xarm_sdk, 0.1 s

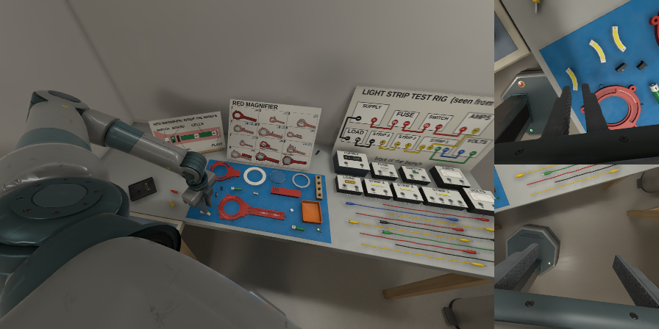R 449 -426 431, 0 0 -100, 0 -100 0, 128. L 332 378 55, -1 0 -100, 100 8 -1, 19. Base. Head 33 50. Camera 118 43 756, 54 35 -77, 55 -84 0
right.set_servo_cartesian([449.0, -425.6, 430.8, -179.9, 0.1, 0.0])
right.set_gripper_position(850)
left.set_servo_cartesian([331.8, 378.0, 54.8, -179.7, 0.2, 94.7])
left.set_gripper_position(126)
base.move(0.0, 0.0, 0.0)
head.move(33.2, 49.9)

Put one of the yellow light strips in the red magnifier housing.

right.set_servo_cartesian([449.4, -426.0, 430.5, -179.9, 0.1, 0.0])
left.set_servo_cartesian([328.9, 380.7, 39.5, -180.1, 0.0, 96.2])
head.move(33.1, 49.9)
